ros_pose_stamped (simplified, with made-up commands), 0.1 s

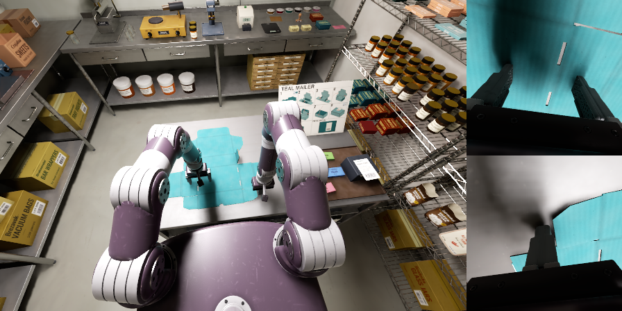R 359 -194 22, 0 0 -100, 0 100 0, 0. L 467 97 15, 0 0 -100, -2 100 0, 90. Base. Head -8 56. Camera 8 -11 890, 55 -8 -83, -14 -99 0
right_pose: {position: {x: 0.3589, y: -0.1943, z: 0.0218}, orientation: {x: -0.002, y: -1.000, z: 0.000, w: 0.001}}
right_gripper: {position: 0.0000}
left_pose: {position: {x: 0.4669, y: 0.0970, z: 0.0147}, orientation: {x: 0.009, y: -1.000, z: 0.000, w: 0.001}}
left_gripper: {position: 0.0900}
base: {forward: 0.0000, left: 0.0000, turn_left: 0.000}
head: {pan: -0.141, tilt: 0.978}

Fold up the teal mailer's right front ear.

right_pose: {position: {x: 0.3600, y: -0.1887, z: 0.0183}, orientation: {x: -0.002, y: -1.000, z: 0.000, w: 0.000}}
left_pose: {position: {x: 0.4660, y: 0.0971, z: 0.0014}, orientation: {x: 0.009, y: -1.000, z: -0.002, w: 0.003}}
left_gripper: {position: 0.0903}
base: {forward: 0.0000, left: -0.0002, turn_left: 0.000}
